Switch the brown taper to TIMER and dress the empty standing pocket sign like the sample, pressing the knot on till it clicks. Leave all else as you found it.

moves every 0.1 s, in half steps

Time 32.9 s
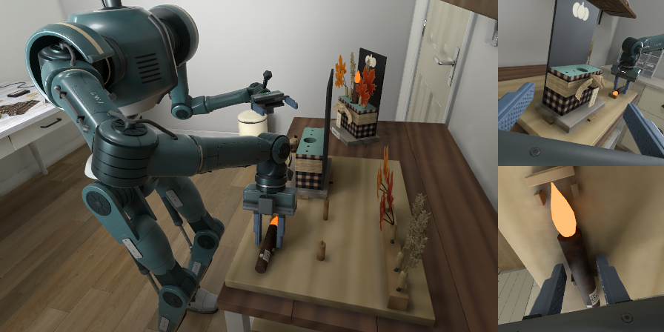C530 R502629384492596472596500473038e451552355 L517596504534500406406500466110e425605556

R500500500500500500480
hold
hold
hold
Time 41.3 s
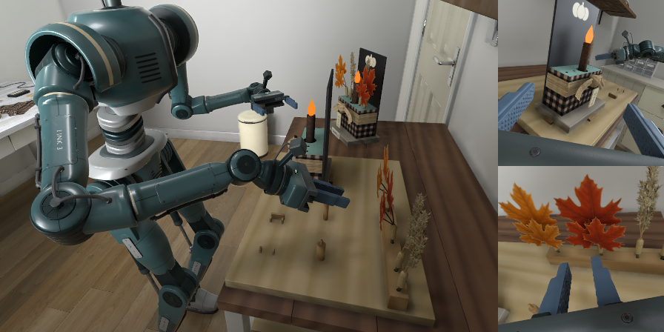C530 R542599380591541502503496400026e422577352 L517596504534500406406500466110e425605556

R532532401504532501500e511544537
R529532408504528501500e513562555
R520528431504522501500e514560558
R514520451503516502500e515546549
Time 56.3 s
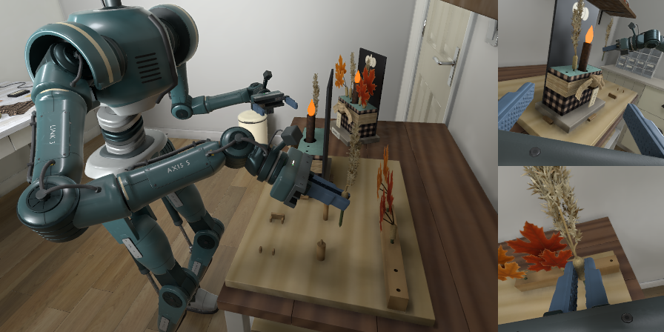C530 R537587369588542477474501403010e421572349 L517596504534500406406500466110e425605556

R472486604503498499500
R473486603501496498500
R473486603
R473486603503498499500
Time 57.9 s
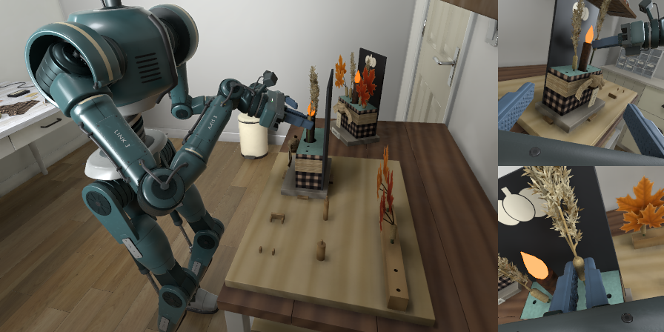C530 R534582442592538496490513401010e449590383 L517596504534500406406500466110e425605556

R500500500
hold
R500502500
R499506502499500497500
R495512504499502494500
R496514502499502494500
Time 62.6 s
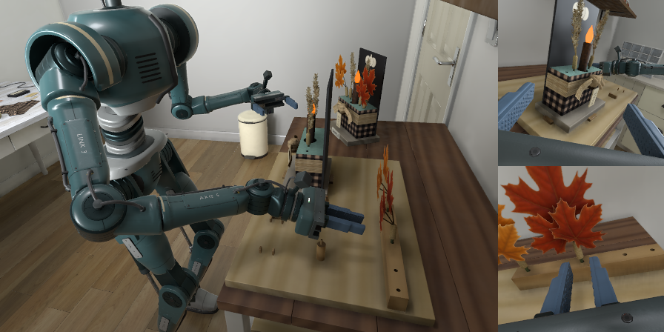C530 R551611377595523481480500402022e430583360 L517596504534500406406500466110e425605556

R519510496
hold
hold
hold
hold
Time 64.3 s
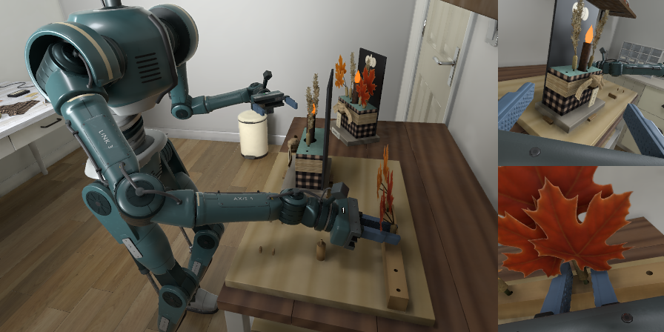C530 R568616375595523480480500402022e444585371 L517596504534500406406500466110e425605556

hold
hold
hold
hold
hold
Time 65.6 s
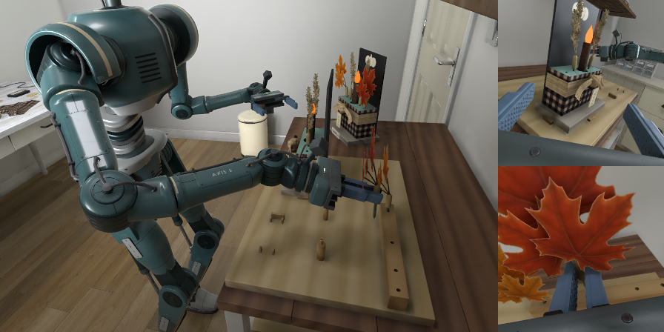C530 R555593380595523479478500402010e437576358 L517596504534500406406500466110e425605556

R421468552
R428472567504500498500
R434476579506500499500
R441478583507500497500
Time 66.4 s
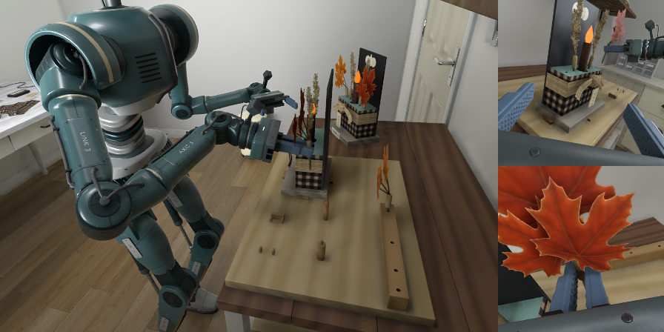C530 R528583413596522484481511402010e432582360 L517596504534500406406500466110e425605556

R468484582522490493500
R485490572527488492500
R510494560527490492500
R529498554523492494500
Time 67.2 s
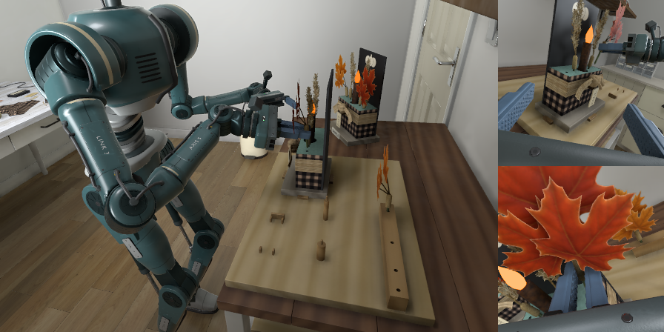C530 R531583432598519498491534406010e437590371 L517596504534500406406500466110e425605556

hold
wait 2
R501508503502500501500
R499516504501500503500
R500522507501500503500
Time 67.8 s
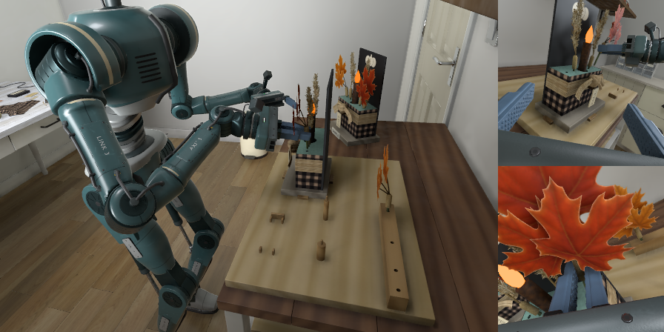C530 R531585432598520498491534406010e437591372 L517596504534500406406500466110e425605556

R503522507
R503528509
R504538512
R505544513
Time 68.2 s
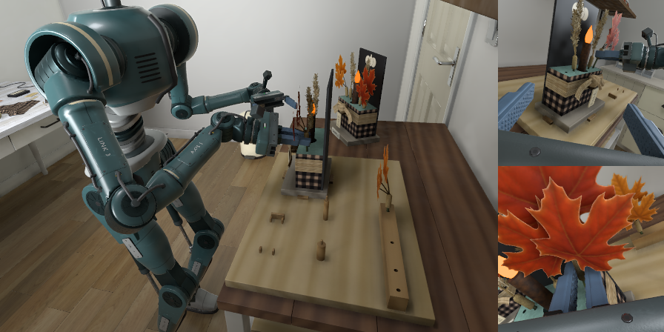C530 R532590434598519498491534406010e436593374 L517596504534500406406500466110e425605556

R504544512499500504500
R504540512
R503536509
R501526506501500503500
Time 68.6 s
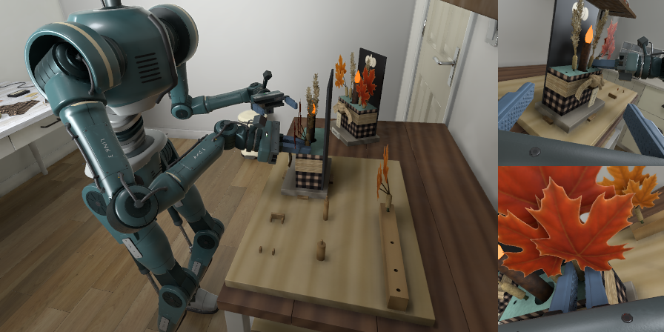C530 R532596436598520498491534406010e435595377 L517596504534500406406500466110e425605556

hold
hold
R500510500
R499502497501500503506
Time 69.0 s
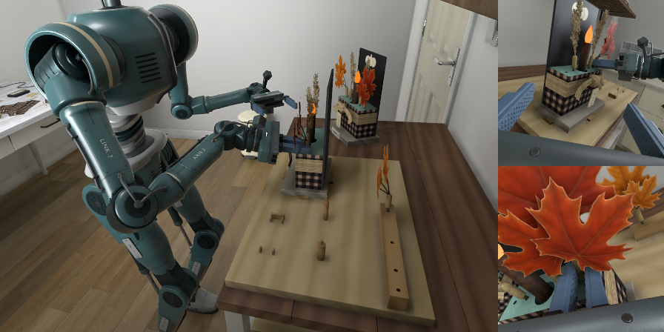C530 R532596436598520498491534406010e435595377 L517596504534500406406500466110e425605556

R499498497500502493500
R499496497500504486500
R500498500500504490500
R498496499
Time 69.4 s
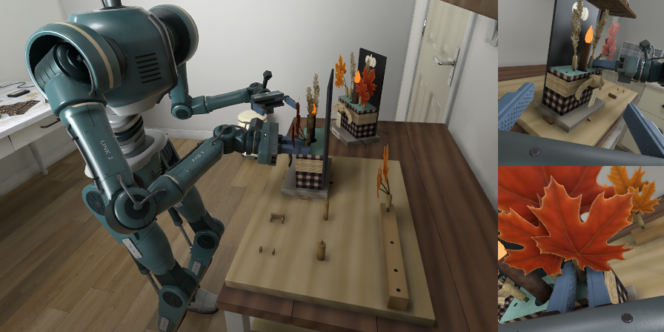C530 R532595436599513496491534406016e434596378 L517596504534500406406500466110e425605556

R483496500
R463496501
R440494503
R422490500498500499506
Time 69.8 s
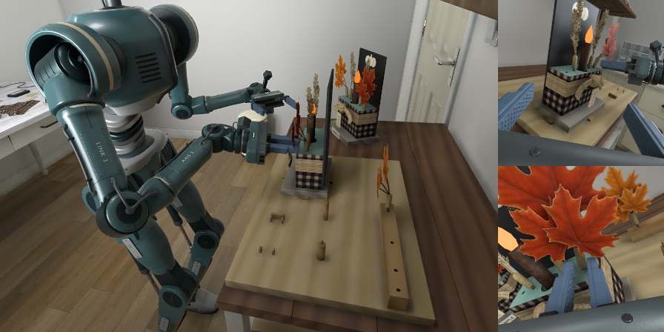C530 R523594436599513496491534406021e430597376 L517596504534500406406500466110e425605556

R420490486497498501500
R427494465493496503500
R457500432487494508500
R489506410483490510500
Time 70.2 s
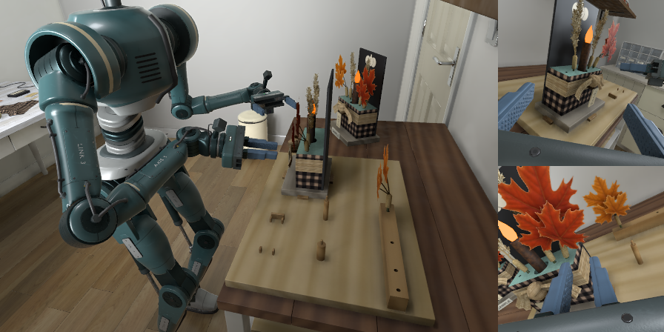C530 R511593426599517498493528404022e419593366 L517596504534500406406500466110e425605556

R531510409480490511500
R558518419482490512500
R580520433483490510500
R589522445483490510500
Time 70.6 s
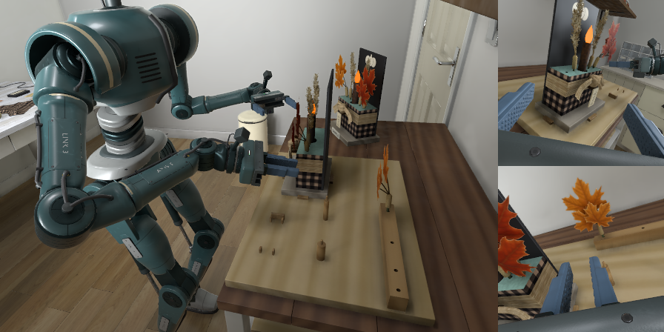C530 R524597411597524503500514401022e419580353 L517596504534500406406500466110e425605556

R593522452486492510500
R594524458486492510500
R596526459486492510500
R594526462487492508500
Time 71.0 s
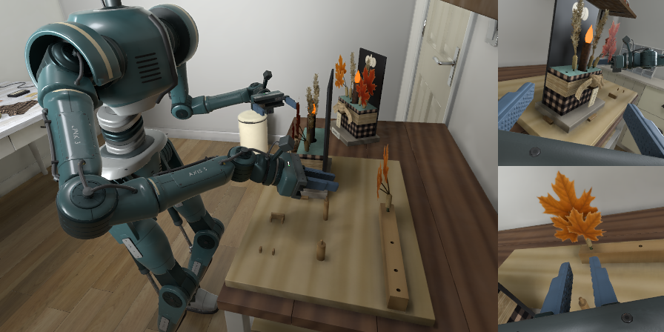C530 R544602401595531506505504400022e430575354 L517596504534500406406500466110e425605556

R589532473491494506500
R582538486494496505500
R561536496
R540528501
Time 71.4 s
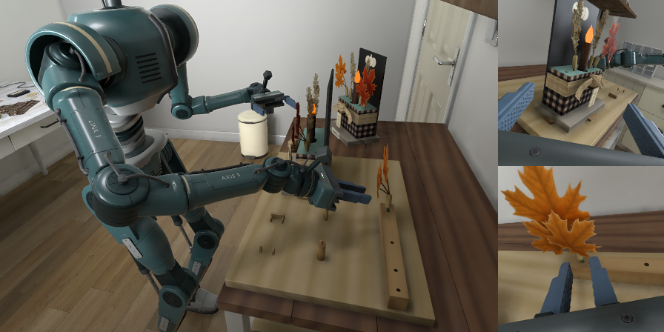C530 R559609398594534507507500400022e442574359 L517596504534500406406500466110e425605556

R517518504
R505506503
hold
hold
R511508505
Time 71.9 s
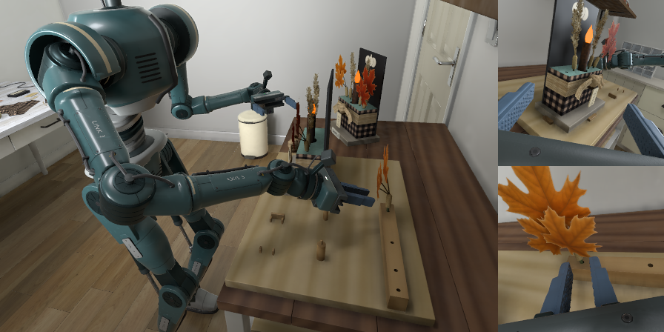C530 R560610398594534507507500400022e443575361 L517596504534500406406500466110e425605556

R524514507
R534518507
R537518506
R537516506
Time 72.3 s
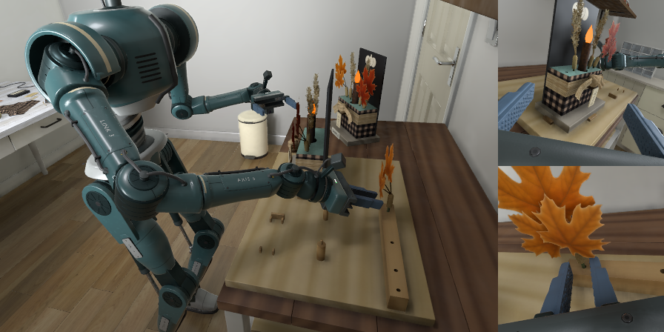C530 R567614400594534507507500400022e448576366 L517596504534500406406500466110e425605556

R537514503
R530512501
R523510501
R513504502
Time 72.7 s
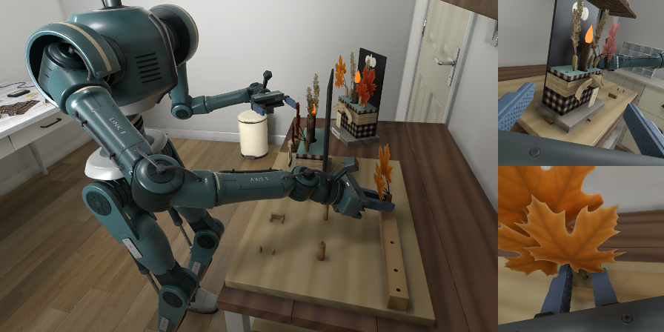C530 R573616400594534507507500400022e454577372 L517596504534500406406500466110e425605556

hold
hold
R498500499500500500486
hold
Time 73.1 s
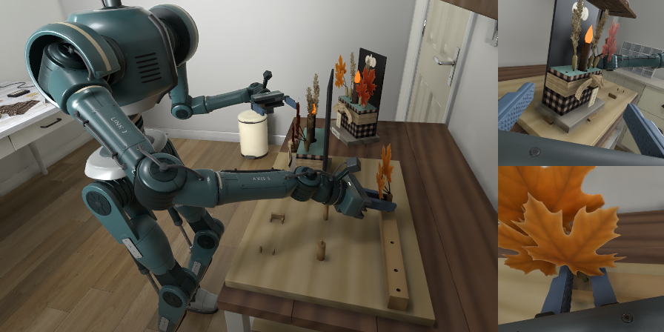C530 R574616400594534507507500400017e454577373 L517596504534500406406500466110e425605556

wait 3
R500500500500500500497
hold
hold
R500482500
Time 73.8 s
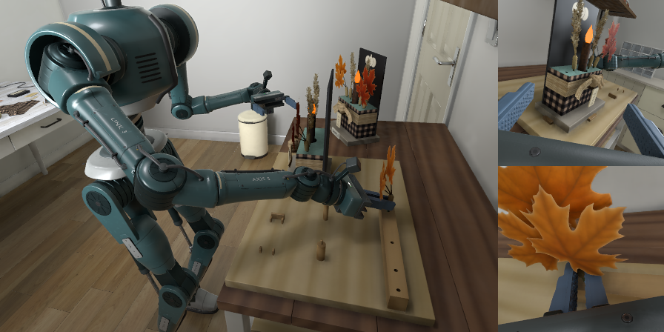C530 R574616400594534507507500400010e454577373 L517596504534500406406500466110e425605556

R500460500
R500430500
R493416495500502500500
R468422483500514500500
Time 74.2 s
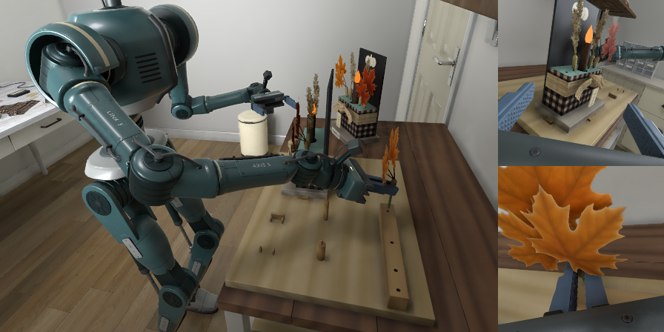C530 R574604400594534506506500400010e455569367 L517596504534500406406500466110e425605556

R437442469499528502500
R416458460500536500500
R407464458498536499500
R400470465497530501500
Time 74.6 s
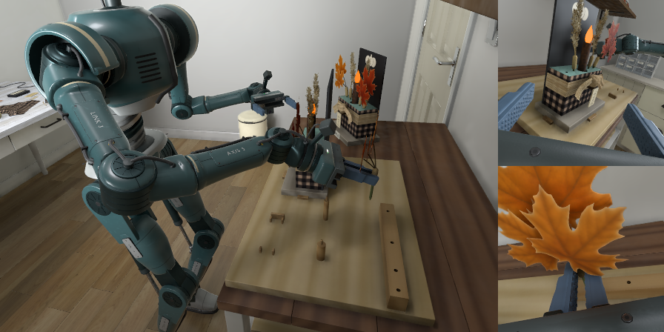C530 R557593393593534485484500401010e445568358 L517596504534500406406500466110e425605556

R396472475496522502500
R391474486494512501500
R392476494494502501500
R391476500493498503500
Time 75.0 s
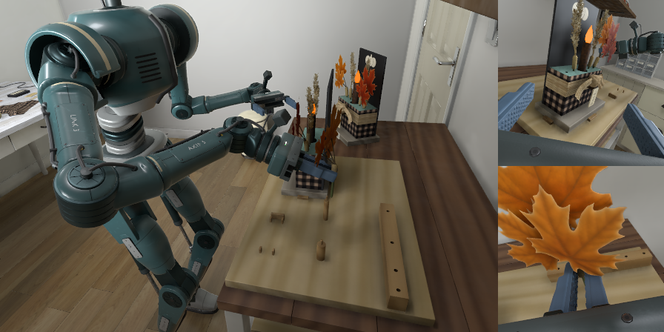C530 R535588389590535475475496403010e432565349 L517596504534500406406500466110e425605556

R392478506492498504500
R396478521492496504500
R410480540491494503500
R443484570489494505500
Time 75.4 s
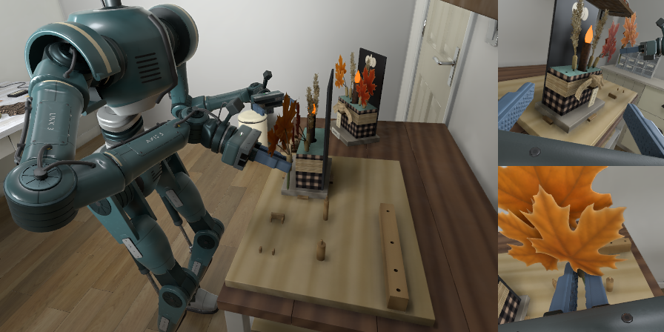C530 R513583394590536476478490403010e422562344 L517596504534500406406500466110e425605556

R478492596489496505500
R508496612489496505500e609550567
R522500612492496504500
R528500611492496504500
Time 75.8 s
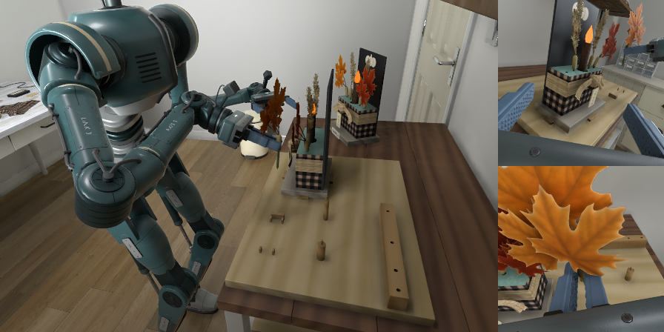C530 R512582415590537476482483403010e441571357 L517596504534500406406500466110e425605556

R527500609492496504500
R529498610492494504500
R528500611492494504500
R528500611492496504500
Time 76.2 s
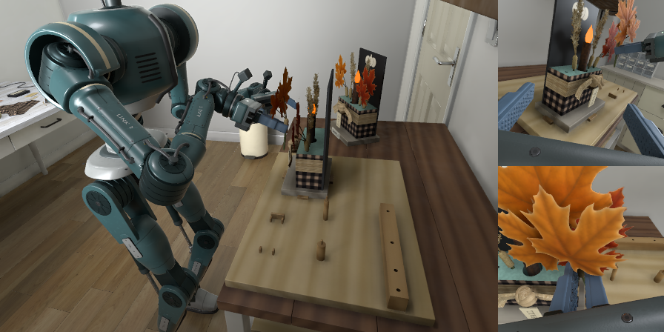C530 R518582438589538477485476404010e459576378 L517596504534500406406500466110e425605556

R526500610492496504500
R526500610492494504500
R529500607492494504500
R536500603492494504500
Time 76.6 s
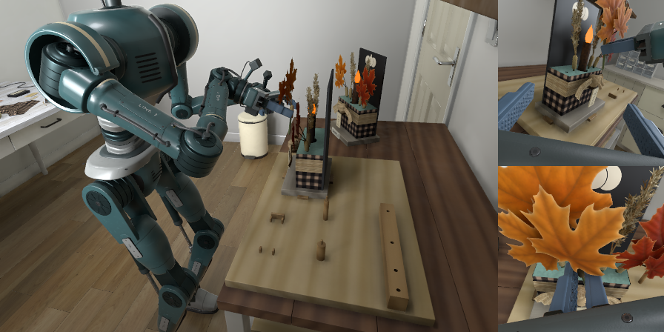C530 R523581458589539477488471405010e469575400 L517596504534500406406500466110e425605556

R549500594493496503500
R571500563496496502500
R583502530
R569508506
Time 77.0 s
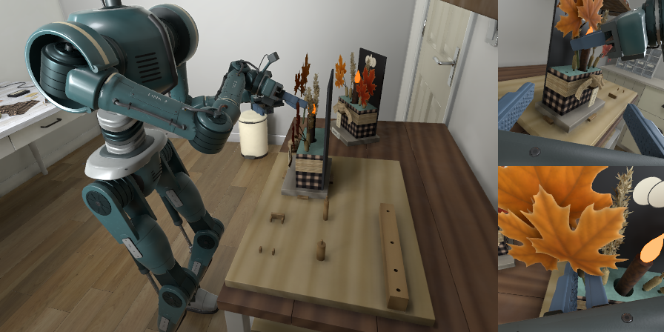C530 R538582475589540477491466407010e473570415 L517596504534500406406500466110e425605556

R541514497
R518512495
hold
hold
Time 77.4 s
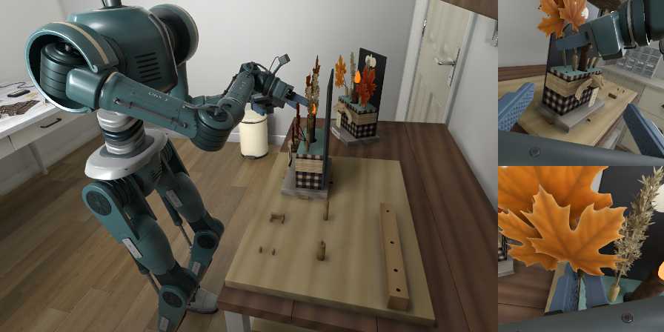C530 R543583475589540478492466406010e474570415 L517596504534500406406500466110e425605556

hold
R498504496501498496500
R495508494498498492500
R495512494
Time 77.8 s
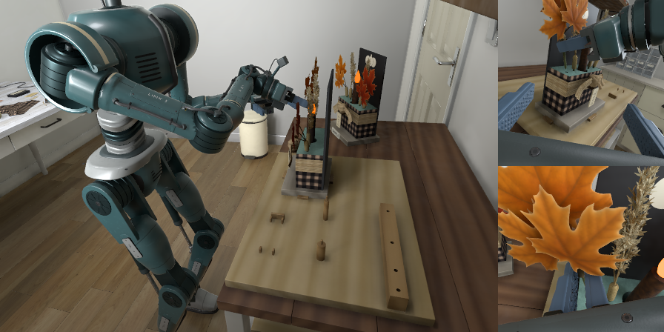C530 R543584474590538478492466406010e473571413 L517596504534500406406500466110e425605556

R496514495498498496500
R497518493
R498520492
R498530489
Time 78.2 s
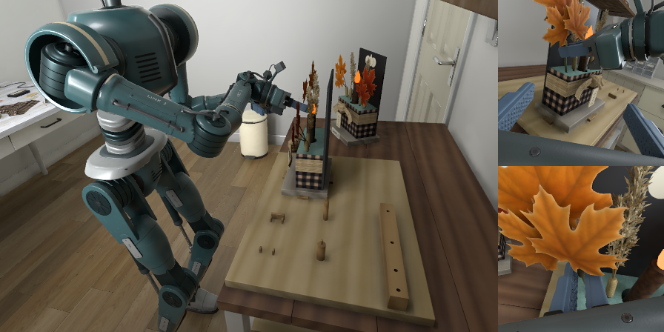C530 R542587473591535479492465406010e472572412 L517596504534500406406500466110e425605556

R499542484501502503500
R497544483
R497540483
R497538486499500504500
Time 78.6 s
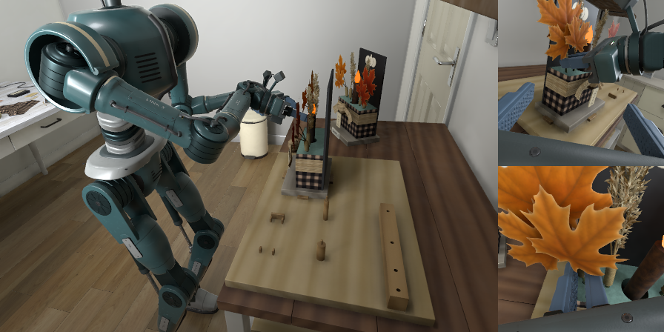C530 R541594471591535479492466406010e470575410 L517596504534500406406500466110e425605556

R497534486501502506500
R498524492
R498520492
hold
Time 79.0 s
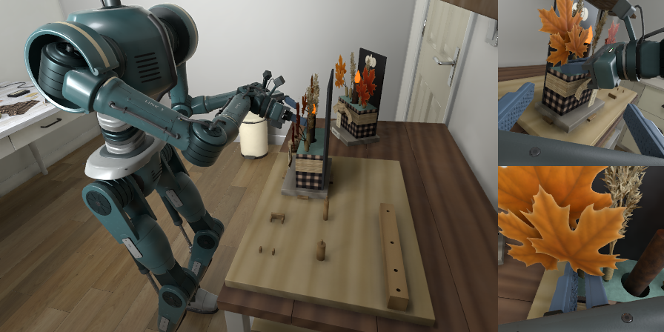C530 R541596470591535479492466406010e470576409 L517596504534500406406500466110e425605556

hold
R501510496499502504500
R501502498499500502506
R501498498497498493500
R502498501497494486500
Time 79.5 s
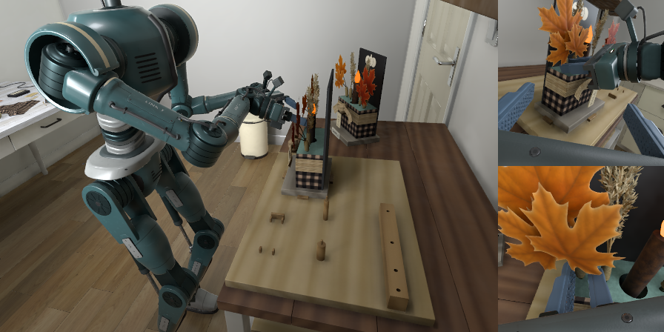C530 R541595470593532480491466406016e470576409 L517596504534500406406500466110e425605556

R502498501498496489500
R497498501
R486496503
R468490507
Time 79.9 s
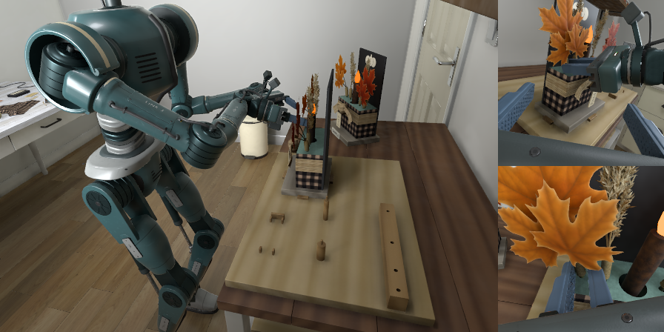C530 R539595470594528481491465407016e469576408 L517596504534500406406500466110e425605556

R446484512
R429480515501500498540
R421480516507500497540
R422482519514500497540
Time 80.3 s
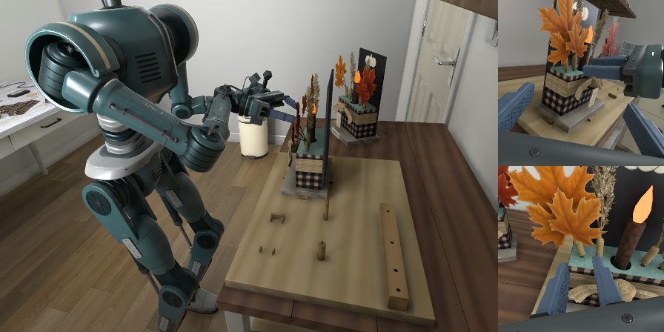C530 R524591473594528482491469405033e468579408 L517596504534500406406500466110e425605556

R432488519524500497540
R447496517532502493540
R459502513533502491540
R465502512529500493534
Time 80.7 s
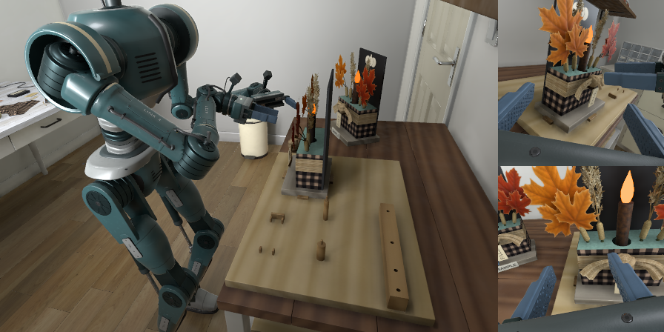C530 R513590476596527488490490401069e464584409 L517596504534500406406500466110e425605556

R474502509522500496500
R484502506515500496500
R493502503
R497500501503500499500
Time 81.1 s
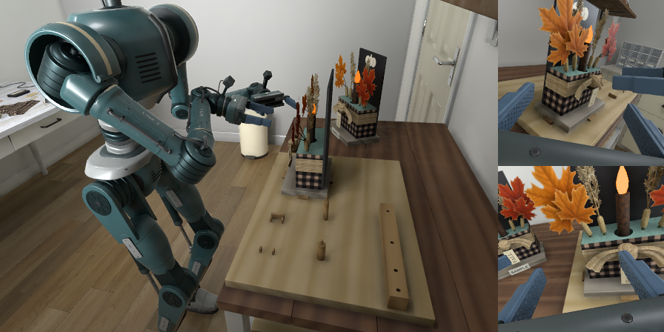C530 R510590478596526491490500400090e462587408 L517596504534500406406500466110e425605556

hold
hold
hold
hold
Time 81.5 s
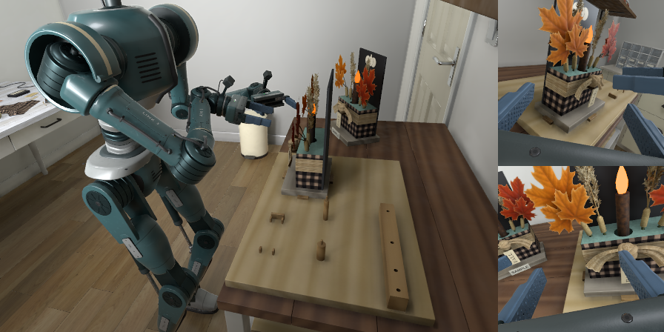C530 R510590478596526491490500400090e462587408 L517596504534500406406500466110e425605556

hold
hold
hold
hold
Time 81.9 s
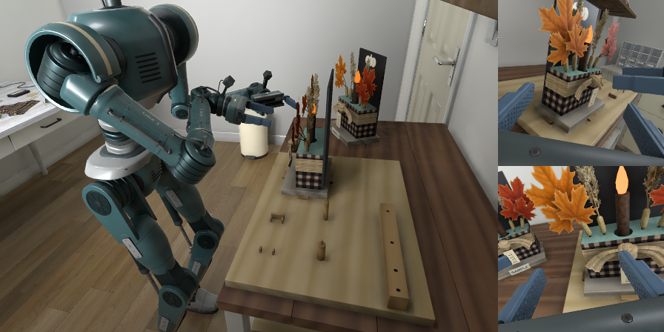C530 R510590477596526491490500400090e462587408 L517596504534500406406500466110e425605556

done
